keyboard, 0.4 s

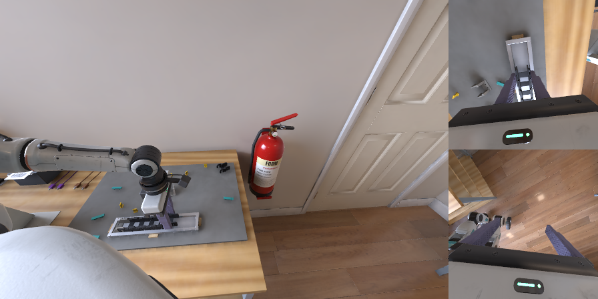R 463 265 -53, 0 100 0, 85 0 -52, 128. L -186 512 287, 0 100 0, 7 0 -100, 39. Base. Head 31 37. Camera 558, 0 60 80, 100 0 0

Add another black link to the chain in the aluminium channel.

L> f5 x10
